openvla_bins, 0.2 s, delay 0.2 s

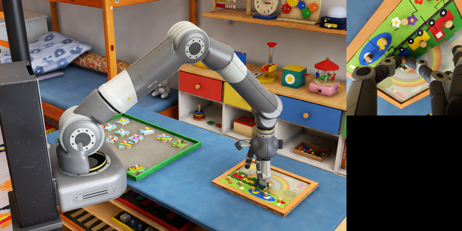R 318 227 1513, 2 92 39, -3 -39 92, 6, tips 0 -17 175, 30 101 174, 0 12 178, -30 102 174. Base. Camera 845, -2 -92 -39

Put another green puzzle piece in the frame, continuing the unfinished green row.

128 128 128 128 128 128 0 128 128 128 128 128 128 128 128 128 128 128 128 128 128 128
